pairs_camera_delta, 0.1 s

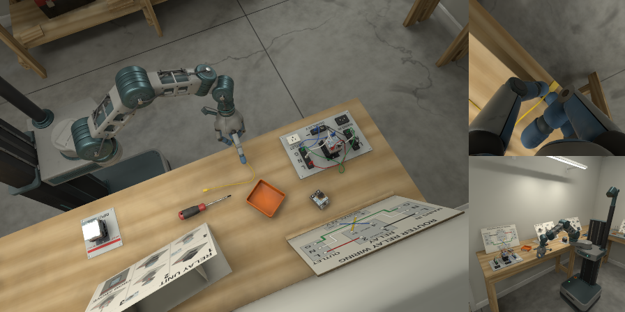R -10 -60 1246, 10 62 78, 93 -34 15, 1, tips 0 -9 157, -24 0 99, 0 10 155, -127 0 135. Base. Camera 1996, -7 -38 -92

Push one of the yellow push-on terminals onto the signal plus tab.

position x=-6 y=-10 z=-18 rotation rx=+0.6 ry=+1.8 rz=-0.2 grip=-1 thumb thumb_x=+0 thumb_y=+10 thumb_z=-6 index index_x=+0 index_y=+0 index_z=+0 middle middle_x=+0 middle_y=-11 middle_z=-6 ring ring_x=-1 ring_y=+0 ring_z=-1 | base forward=+0 left=+0 turn_left=+0.0
